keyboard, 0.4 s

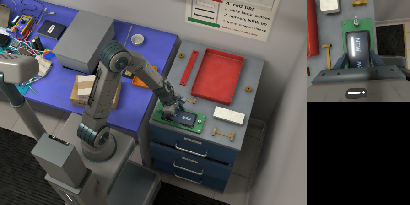R 62 1652 902, 39 91 -14, -34 0 -94, 71. Base. Camera 1689, -3 86 51, 100 4 0

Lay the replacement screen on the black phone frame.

> d1 r2 z11
